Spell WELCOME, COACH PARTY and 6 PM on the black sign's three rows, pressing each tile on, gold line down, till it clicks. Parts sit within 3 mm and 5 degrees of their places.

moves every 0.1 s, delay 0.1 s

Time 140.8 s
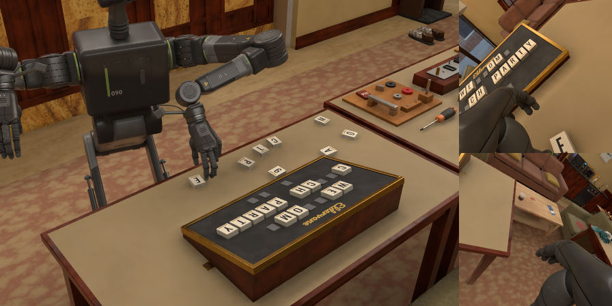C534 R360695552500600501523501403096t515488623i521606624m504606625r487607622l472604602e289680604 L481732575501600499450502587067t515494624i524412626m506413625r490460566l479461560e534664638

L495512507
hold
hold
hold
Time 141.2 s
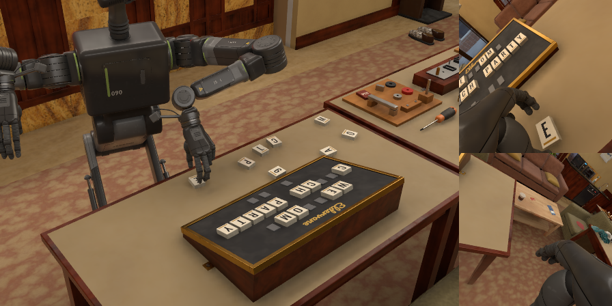C534 R360695552500600501523501403096t515488623i521606624m504606625r487607622l472604602e289680604 L478738578500600499451501587067t515494624i524412626m506413625r490460566l479461560e534668636

L501508500501500500500t500495500i500503500m500505500
L502516500
L501518500t500495500i500503500m500505500e499509495
L501512501t500496500i500504500m500505500e499504497
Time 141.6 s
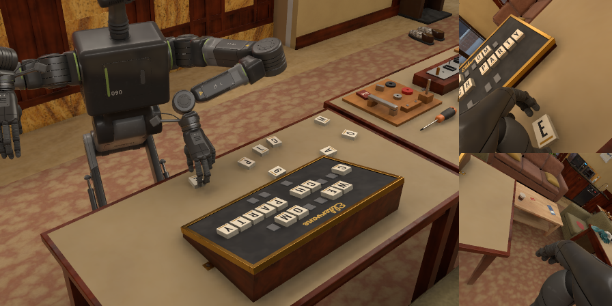C534 R360695552500600501523501403096t515488623i521606624m504606625r487607622l472604602e289680604 L478742578500600500451500587059t515490624i524415626m506417625r490460566l479461560e533670635

L501508501t500496500m500505500
L500504501t500496500i500504500m500505500
Lt500496500i500504500m500505500
Lt500496500i500505500m500505500
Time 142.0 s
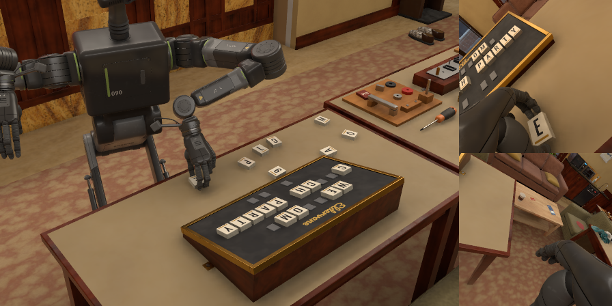C534 R360695552500600501523501403096t515488623i521606624m504606625r487607622l472604602e289680604 L478745578500600500451500587049t515485624i524419626m506423625r490460566l479461560e533671634

Lt500496500i500506500m500505500
Lt500501500i500506500m500500499
Li500506500
Lt500499500i500502500m500501500
